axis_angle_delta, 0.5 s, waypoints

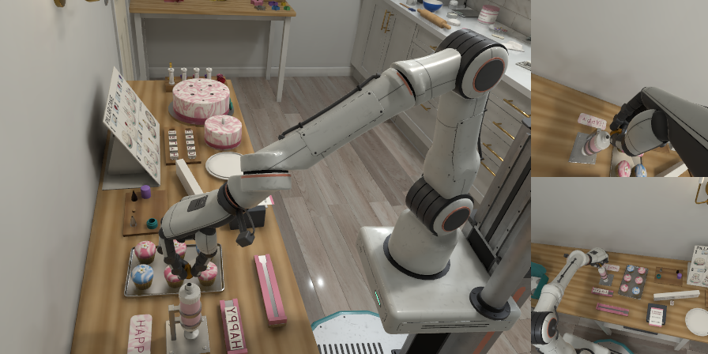R 635 125 1048, 2 0 -100, 98 -19 2, 5, tips 21 52 177, 34 77 178, 9 80 179, -14 61 79, -32 60 72. Base. Camera 579 708 1734, -11 -79 -60, -99 8 8

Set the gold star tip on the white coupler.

position: 0.0 0.6 -1.4; rotation: 0.74 0.56 0.38 0.8; gripper: 0.0; thumb: 0.1 0.8 -0.2; index: -0.1 -0.4 -0.2; middle: 0.0 -0.7 -0.3; ring: 0.0 0.0 0.0; little: 0.0 0.0 0.0
base: 0.0 0.0 0.0
